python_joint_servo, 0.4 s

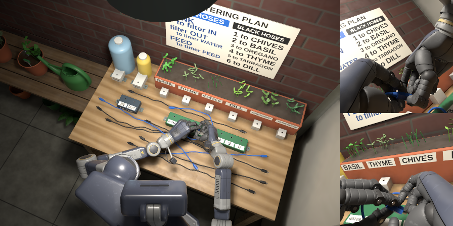R joints -6 23 -27 89 40 -47 32, 498 150 951, -10 81 -57, 97 20 12, 14, tips 17 26 106, 17 67 107, 7 43 74, -10 40 66, -21 39 59. L joints 98 44 -126 114 -79 -17 114, 494 154 968, 77 -27 -57, -54 18 -82, 0, tips 15 -40 124, 26 -59 127, 6 -49 124, -10 -44 55, -22 -42 51. Torso joints 590. Base. Camera -24 -114 2372, 33 27 -91, 61 -79 -2
right.servo_j([-0.100, 0.404, -0.464, 1.545, 0.693, -0.824, 0.550])
right.gripper.move(0.014)
right.move_thumb(0.017, 0.026, 0.106)
right.move_index(0.017, 0.067, 0.107)
right.move_middle(0.007, 0.043, 0.074)
right.move_ring(-0.010, 0.040, 0.066)
right.move_little(-0.021, 0.039, 0.059)
left.servo_j([1.707, 0.772, -2.200, 1.991, -1.379, -0.291, 1.991])
left.gripper.move(0.000)
left.move_thumb(0.015, -0.040, 0.124)
left.move_index(0.026, -0.059, 0.127)
left.move_middle(0.006, -0.049, 0.124)
left.move_ring(-0.010, -0.044, 0.055)
left.move_little(-0.022, -0.042, 0.051)
torso.move(0.590)
base.move(0.000, 0.000, 0.000)

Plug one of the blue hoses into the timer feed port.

right.servo_j([-0.097, 0.403, -0.463, 1.548, 0.696, -0.827, 0.548])
right.gripper.move(0.013)
right.move_middle(0.007, 0.043, 0.075)
right.move_ring(-0.010, 0.040, 0.067)
left.servo_j([1.707, 0.773, -2.200, 1.992, -1.375, -0.292, 1.989])
left.move_thumb(0.017, -0.052, 0.120)
left.move_index(0.022, -0.046, 0.123)
left.move_middle(0.006, -0.046, 0.123)
left.move_ring(-0.010, -0.043, 0.056)
